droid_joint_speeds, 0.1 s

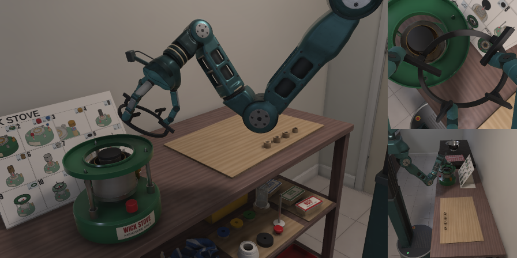R joints -34 28 121 46 -101 120, 430 348 277, 36 38 -85, 42 -88 -22, 115, tips 0 -76 152, 53 30 153, -52 30 153. Torso joints 764. Base. Camera -282 750 557, 72 -57 -39, -64 -77 -6

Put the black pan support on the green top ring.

[-0.34, 0.61, -0.92, -0.12, -0.30, 0.02, 0.32, 0.000, 0.000, 0.000, 0.000, 0.000, 0.000, 0.000, 0.000, 0.000, 0.000, 0.000, 0.000, 0.00]
